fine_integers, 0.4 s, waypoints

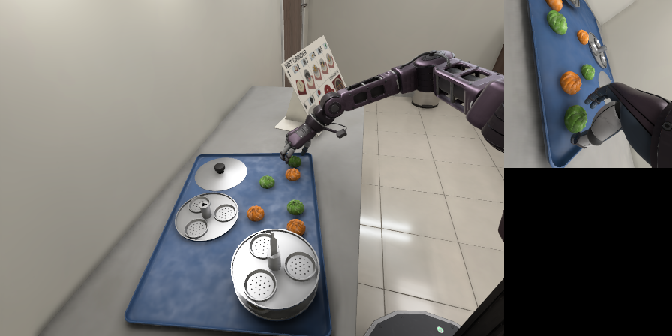R 433 -468 35, 20 -25 -95, 84 54 3, 56, tips 12 5 105, 20 73 106, 5 74 105, -8 34 55, -18 32 50. Base. Camera 486 258 555, 10 -79 -61, -99 -6 -9
43336,-46788,3531,13663,24836,-1808,5559,1239,528,10463,1967,7330,10554,533,7363,10486,-842,3372,5545,-1799,3245,5018,0,0,0

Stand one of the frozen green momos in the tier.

43260,-46815,2167,13662,24834,-1805,2552,1245,2025,10471,1968,5685,10561,532,5563,10571,-845,3381,5406,-1780,3243,5029,-7,-56,-3
